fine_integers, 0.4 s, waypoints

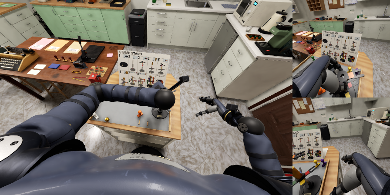R 424 -263 210, 21 63 -74, 95 -31 0, 96, tips 15 -12 123, 21 106 124, 4 106 125, -13 107 122, -28 104 102. L 457 -48 266, 33 -39 -86, -77 -64 0, 20, tips 15 -22 124, 15 -68 125, 7 -45 63, -11 -43 56, -22 -42 51. Base. Head 8 57. Camera 119 9 716, 54 8 -84, 14 -99 0
42428,-26252,21040,-21006,-15289,-8048,9600,1498,-1205,12306,2111,10566,12423,395,10634,12532,-1254,10670,12162,-2815,10437,10222,45692,-4841,26563,25656,-11968,7004,1975,1528,-2185,12413,1530,-6826,12521,674,-4494,6299,-1055,-4250,5572,-2208,-4186,5092,0,0,0,1392,9985

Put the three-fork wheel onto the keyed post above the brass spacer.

42454,-26214,21077,-21006,-15292,-8049,9600,1492,-1200,12307,2112,10562,12425,393,10631,12533,-1256,10666,12164,-2816,10434,10224,45621,-4818,26215,25620,-11999,6974,517,1651,-4132,11916,1807,-4837,11920,676,-4502,6301,-1078,-4276,5547,-2155,-4161,5136,0,1,3,1390,9981
